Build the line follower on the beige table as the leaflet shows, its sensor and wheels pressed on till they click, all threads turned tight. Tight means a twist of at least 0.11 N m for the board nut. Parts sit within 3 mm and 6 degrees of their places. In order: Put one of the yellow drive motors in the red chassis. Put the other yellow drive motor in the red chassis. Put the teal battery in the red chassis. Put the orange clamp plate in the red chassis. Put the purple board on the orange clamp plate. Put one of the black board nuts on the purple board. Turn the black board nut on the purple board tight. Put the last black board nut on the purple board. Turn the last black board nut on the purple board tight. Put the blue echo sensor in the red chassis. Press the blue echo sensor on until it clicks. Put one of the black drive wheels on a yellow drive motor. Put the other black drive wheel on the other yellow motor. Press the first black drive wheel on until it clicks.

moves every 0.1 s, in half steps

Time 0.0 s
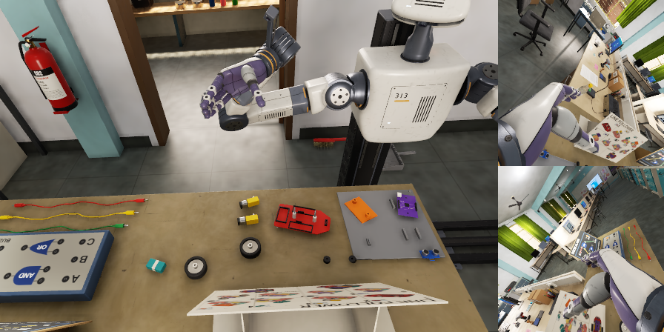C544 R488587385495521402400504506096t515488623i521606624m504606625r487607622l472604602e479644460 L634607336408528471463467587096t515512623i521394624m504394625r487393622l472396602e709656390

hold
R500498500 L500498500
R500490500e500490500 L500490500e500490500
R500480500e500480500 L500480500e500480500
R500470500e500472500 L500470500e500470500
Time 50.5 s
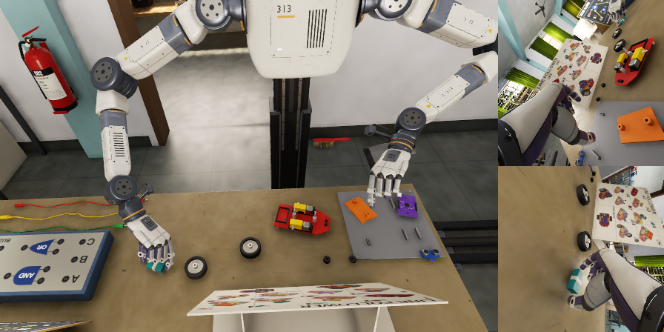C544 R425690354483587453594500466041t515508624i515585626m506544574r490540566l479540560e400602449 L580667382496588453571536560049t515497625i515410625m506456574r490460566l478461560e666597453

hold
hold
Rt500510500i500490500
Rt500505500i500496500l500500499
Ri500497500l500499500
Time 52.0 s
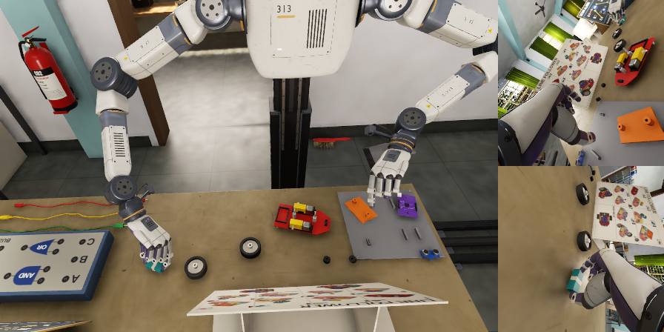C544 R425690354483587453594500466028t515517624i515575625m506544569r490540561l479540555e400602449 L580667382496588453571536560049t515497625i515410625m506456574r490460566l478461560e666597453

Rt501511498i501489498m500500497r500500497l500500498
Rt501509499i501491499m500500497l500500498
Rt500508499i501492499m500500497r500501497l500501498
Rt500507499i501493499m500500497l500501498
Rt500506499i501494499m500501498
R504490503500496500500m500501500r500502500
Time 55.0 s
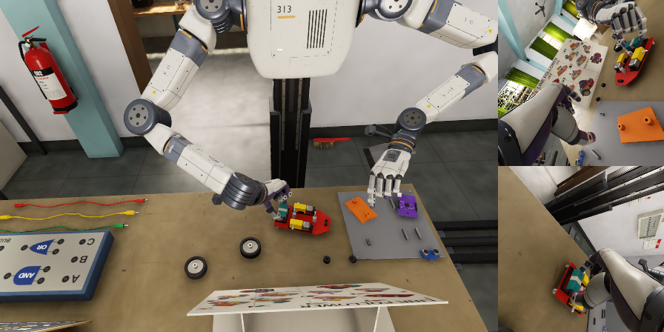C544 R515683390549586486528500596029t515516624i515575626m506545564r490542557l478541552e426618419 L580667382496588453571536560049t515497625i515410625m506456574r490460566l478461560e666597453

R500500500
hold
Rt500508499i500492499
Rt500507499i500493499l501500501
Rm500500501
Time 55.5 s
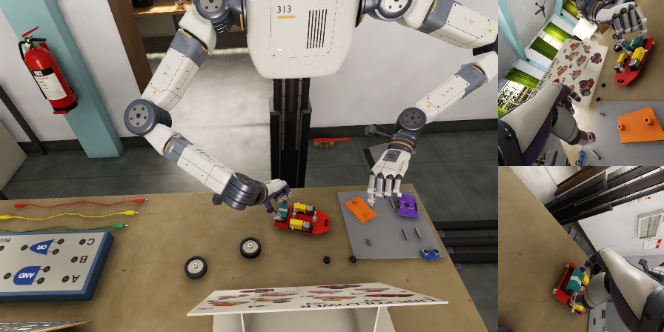C544 R515683390548586486528500596029t515516624i515575626m506545563r490543557l478541551e426618419 L580667382496588453571536560049t515497625i515410625m506456574r490460566l478461560e666597453

R500504500r500499501
R500508500503502501500
R500510500m500500501
R500508500
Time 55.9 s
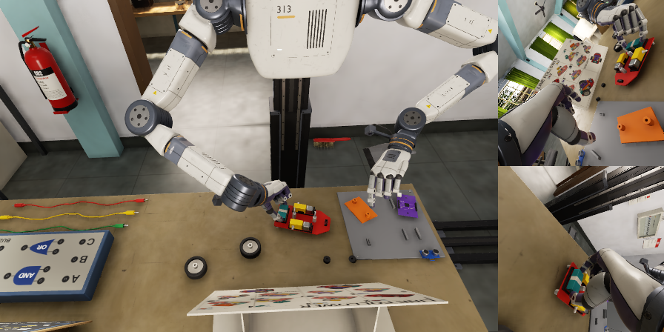C544 R515684390548587487529499596029t515516624i515575626m506545565r490542558l479541552e427618419 L580667382496588453571536560049t515497625i515410625m506456574r490460566l478461560e666597453

R500506500
R500506500
R500506500
hold
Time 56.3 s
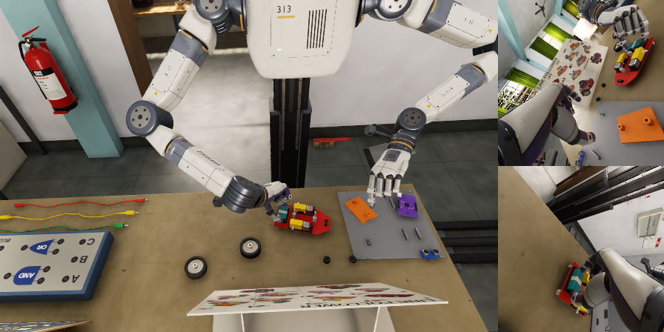C544 R515686390548587487529499596029t515516624i515575626m506545565r490542558l479541552e427619419 L580667382496588453571536560049t515497625i515410625m506456574r490460566l478461560e666597453

R500502500
hold
hold
Rt500504500i500496500 L498498501506490503500t500507500i500493500
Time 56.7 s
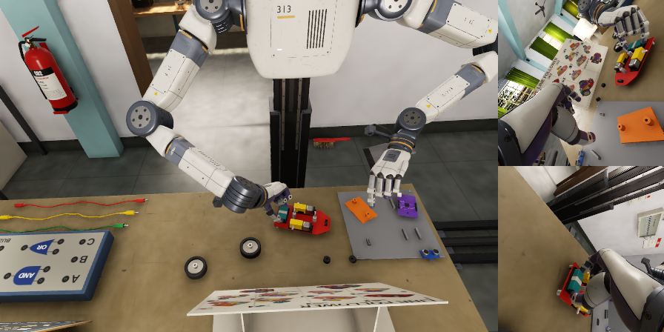C544 R515686390548587487529499596029t515516624i515575626m506545565r490542558l479541552e427619419 L580667382496588453571536561049t515497625i515409625m506456574r490460566l478461560e666597453

Rt501500500i500499500 L497494502516478507500
Rt500498500i500502500 L497494506525464511500
Rt500496500i500504500 L496496509529456516500
R500500500t500493500i500508500m500499502r500500502l500499502 L494502515532450521500e491520489
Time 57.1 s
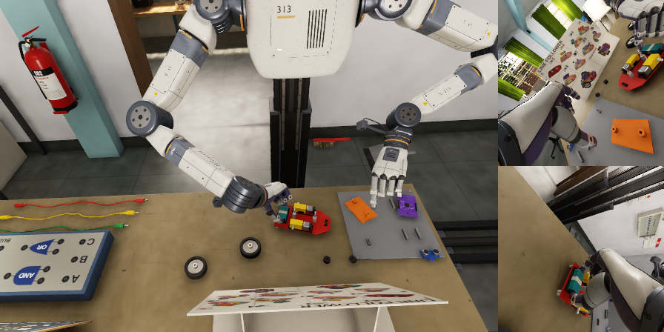C544 R515686390548587487529499596033t515513624i515578626m506545565r490542558l479541552e427619419 L579667384497594467550530581059t515504625i515402625m506456574r490460566l478461560e665599452

R500496500t500495500m500499505r500499505 L495504516533450525500
R496476500500504500500t500498500i500504500m500500506r500500504l500499505 L495506519529450527500
R491456500500512500500m500500506r500500503 L497508520527448531500
R477438499498530501500m500500504r500500502l500499504 L497514523523448533500
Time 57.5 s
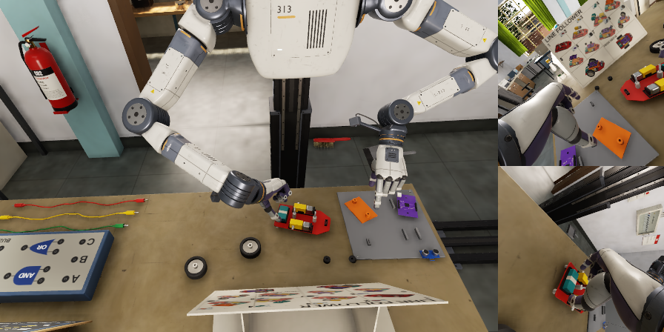C544 R513680390547587484534499594039t515510624i515584626m506544572r490542562l478540557e425617420 L578668389486598484513518597060t515504625i515402625m506456574r490460566l478461560e663603452

R461436499498546501500r500500502 L497518523520448535500
R444444495498556501500m500500502r500500502e420450557 L497526523515450535500
R434454493499560503500m500500501r500500502l501500501 L497532520512450537500
R427466488499562503500 L499544519509452536500
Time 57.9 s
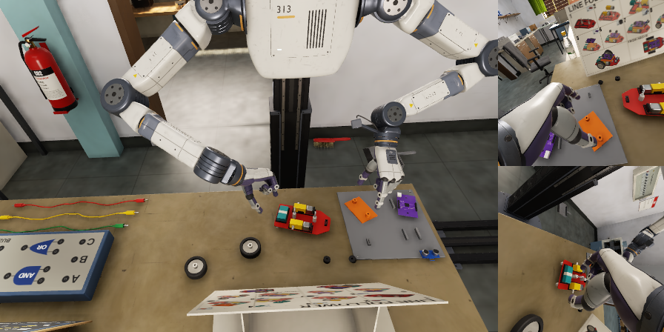C544 R502670388536587467567501575039t515510624i515584626m506544574r490541565l479539559e411608430 L577673393467593486477507597059t515504625i515402625m506456574r490460566l478461560e661608456

R425476489499562503500r500499501 L501550513506456536500e484532532
R427484488499562503500 L501552511502468524500e483528523
R429490487499560503500r500499501 L500548504501482513500
R439494489499558503500 L499530503
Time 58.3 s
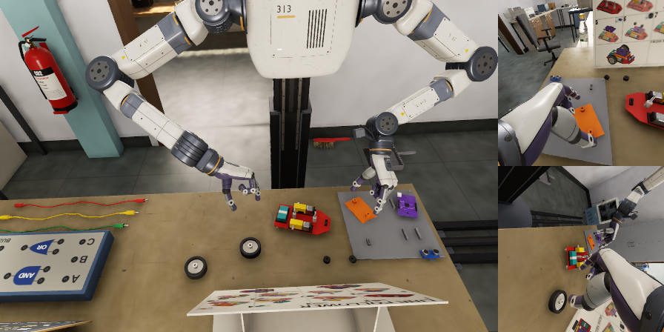C544 R487667385517588455591503541039t515510624i515584626m506544574r490540566l479539559e400598443 L577683395457588480458500591059t515504625i515402625m506456574r490460566l478461560e658614461

R451498491499552503500 L500512500
R469502494499542503500 L500502500500500500500
R482504496499530503500
R492504498500516500500
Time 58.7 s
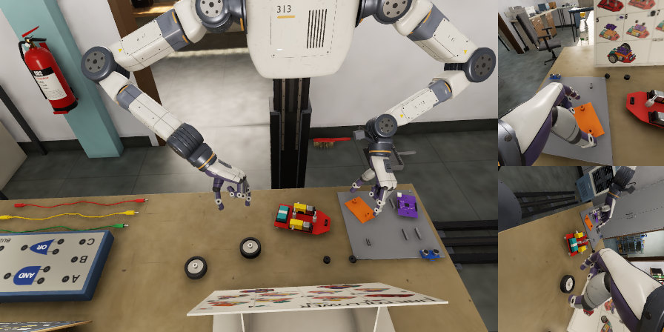C544 R480667384503588452599505516039t515510624i515584626m506544574r490540566l479539559e397594448 L577684395457588480458500591059t515504625i515402625m506456574r490460566l478461560e657615462

R496502497500506500500
hold
R500500500
hold
hold
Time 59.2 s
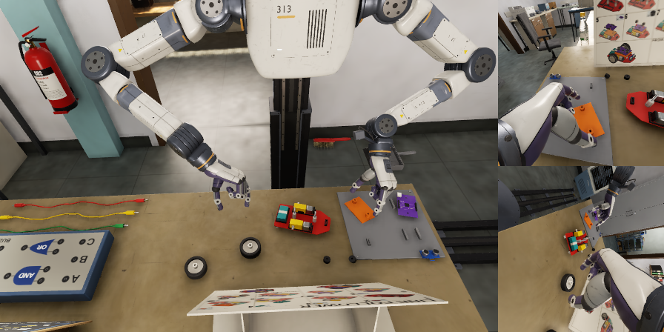C544 R480667384503588452599505515039t515510624i515584626m506544574r490540566l479539559e396594449 L577684395457588480458500591059t515504625i515402625m506456574r490460566l478461560e657615462

L499508498
L497516499
L497522499
L497522499
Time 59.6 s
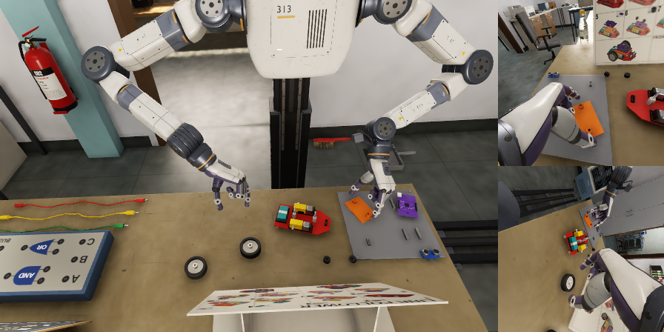C544 R480667384503588452599505515039t515510624i515584626m506544574r490540566l479539559e396594449 L576687394457588480458500591059t515504625i515402625m506456574r490460566l478461560e656616462

L499518498
L497514499
L497510499
L499510498
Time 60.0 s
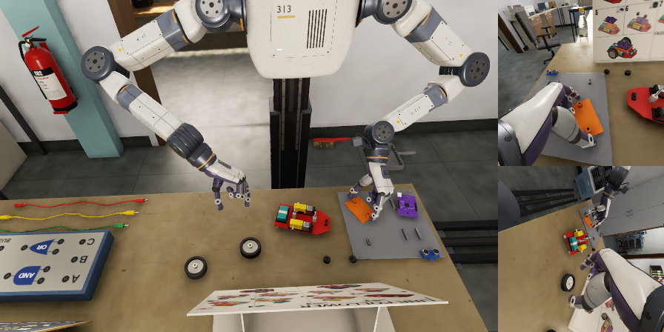C544 R480667384503588452599505515039t515510624i515584626m506544574r490540566l479539559e396594449 L576689394457588480458500591059t515504625i515402625m506456574r490460566l478461560e655618463

L500506500
hold
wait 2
Lt500490500i500505500
hold
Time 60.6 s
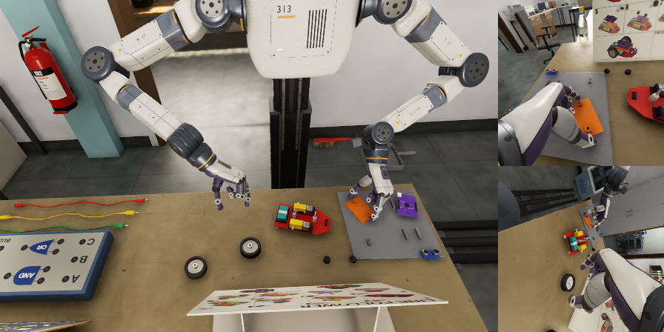C544 R480667384503588452599505515039t515510624i515584626m506544574r490540566l479539559e396594449 L576690394457588480458500591059t515504625i515403625m506456574r490460566l478461560e655618463

Lt500495500i500505500
Lt500498500i500505500
Lt500501500i500501500
Lt500494500i500506501m500500499r500500499l501500499
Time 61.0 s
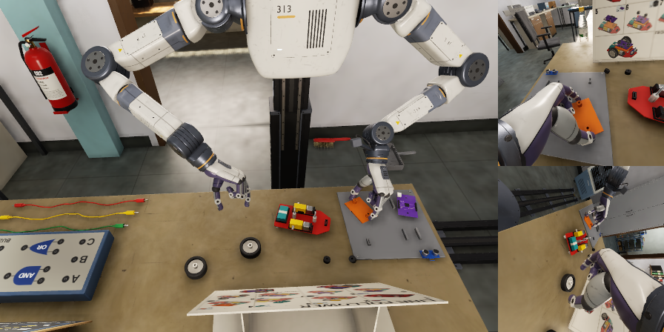C544 R480667384503588452599505515039t515510624i515584626m506544574r490540566l479539559e396594449 L576690394457588480458500591048t515496625i515409625m506456574r490460566l478461560e655618463

Lt501488500i501511501m500500497r500500497l501500497
Lt501485499i501514500
Lm500500497r500500497
Lt500486499i500514499m500500497r500500497l500500498
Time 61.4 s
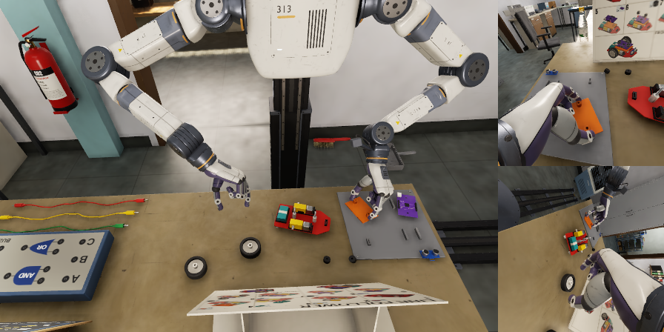C544 R480667384503588452599505515039t515510624i515584626m506544574r490540566l479539559e396594449 L576690394457588480458500591044t515493624i515412626m506456570r490460562l479461556e655618463

Lm500500497l500500498
Lt500488500i500511500m500500497r500500497l501499498
Lt500492500i500508500m500500497r500500497l501499498
Lt500494500i500505500m500500497l500499498
Lt500496500i500504500r500499498
Lt500497500i501503500r499498500
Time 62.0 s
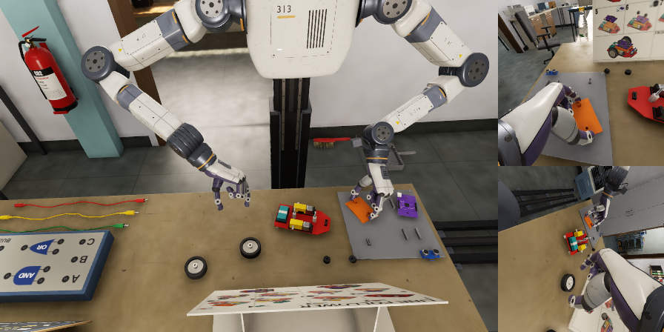C544 R480667384503588452599505515039t515510624i515584626m506544574r490540566l479539559e396594449 L576690394457588480458500591045t515494624i514411625m506456565r490460558l479459553e655618463

L497486499500498500500m500500501l500500501
L493460499500492500500t500497500i501503500m500500502r500499502
L475436496498482501500m500500503l500501502
L448424493498466501500t500498500r500500502e449558492
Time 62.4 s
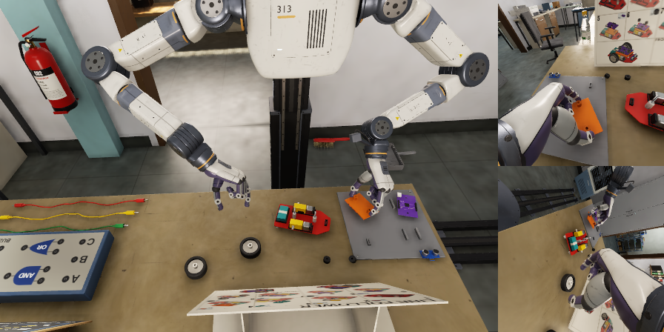C544 R480667384503588452599505515039t515510624i515584626m506544574r490540566l479539559e396594449 L574683394458588477453500588046t515494624i515410625m506456567r490459560l478459554e654619463

L418428489500454500500i499502500m500500502e398602486
L397440485500448500500t500499500m500500502r500501502l501500501e350626479
L384458481500448500500i500501500m500500502l501500502e316624475
L378472479500448500500m500500502r500501502
